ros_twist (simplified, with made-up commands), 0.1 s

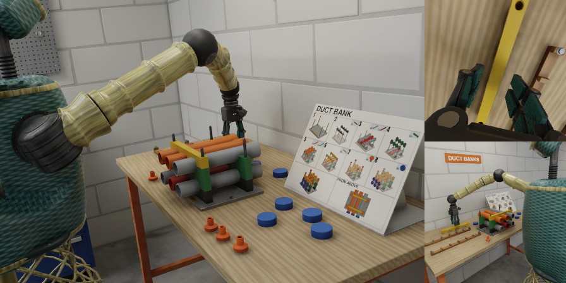R 891 24 71, 0 0 -100, -97 23 0, 52. Base. Camera -203 -1313 526, 57 78 -25, 79 -61 -10

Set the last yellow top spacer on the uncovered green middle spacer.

twist: {linear: {x: 0.006, y: -0.007, z: -0.071}, angular: {x: 0.00, y: 0.00, z: 0.00}}
gripper: {position: 0.052}
cmd_vel: {linear: {x: 0.000, y: 0.000}, angular: {z: 0.00}}
